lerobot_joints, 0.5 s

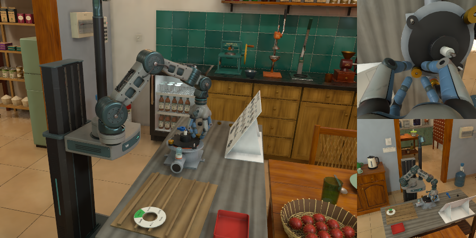R joints 50 -97 34 86 0 60 -88, 464 199 118, 0 0 -100, -72 69 0, 39, tips 0 -29 158, 29 0 157, 0 29 157, -29 0 157. Torso joints 582. Base. Camera 816 -1187 705, -30 89 -34, 94 33 3
{"j1.pos": 49.7, "j2.pos": -97.3, "j3.pos": 33.7, "j4.pos": 86.4, "j5.pos": -0.2, "j6.pos": 60.1, "j7.pos": -88.4, "grip.pos": 24, "thumb_x.pos": 0.0, "thumb_y.pos": -28.6, "thumb_z.pos": 157.6, "index_x.pos": 29.1, "index_y.pos": 0.0, "index_z.pos": 156.9, "middle_x.pos": 0.0, "middle_y.pos": 29.1, "middle_z.pos": 157.2, "ring_x.pos": -28.7, "ring_y.pos": 0.0, "ring_z.pos": 157.0, "t1.pos": 581.8, "forward.pos": 0.0, "left.pos": 0.0, "turn_left.pos": 0.0}

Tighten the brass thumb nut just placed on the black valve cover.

{"j1.pos": 49.5, "j2.pos": -97.1, "j3.pos": 33.1, "j4.pos": 87.2, "j5.pos": -0.2, "j6.pos": 59.6, "j7.pos": -156.9, "grip.pos": 24, "thumb_x.pos": 0.0, "thumb_y.pos": -28.3, "thumb_z.pos": 156.8, "index_x.pos": 30.0, "index_y.pos": 0.0, "index_z.pos": 157.0, "middle_x.pos": 0.0, "middle_y.pos": 29.3, "middle_z.pos": 157.2, "ring_x.pos": -28.3, "ring_y.pos": 0.0, "ring_z.pos": 157.1, "t1.pos": 581.5, "forward.pos": 0.0, "left.pos": 0.0, "turn_left.pos": 0.0}
